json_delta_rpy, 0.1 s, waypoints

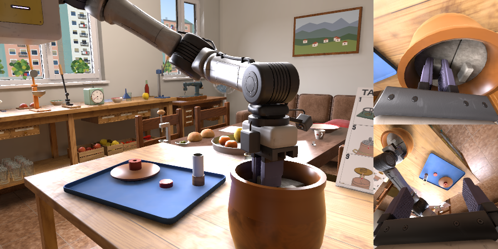R 444 59 534, -2 12 -99, -61 -79 -9, 94. L 599 282 128, 0 0 -100, 91 -42 0, 14. Camera 843 -169 324, -69 70 -18, 71 70 -3

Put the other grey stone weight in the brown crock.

{"right": {"position": {"x": 0.5, "y": 0.2, "z": 0.2}}, "left": {"position": {"x": 0.0, "y": 0.1, "z": -2.5}, "rotation": {"roll": 0.2, "pitch": 0.3, "yaw": -0.3}, "grip": 0.00}}
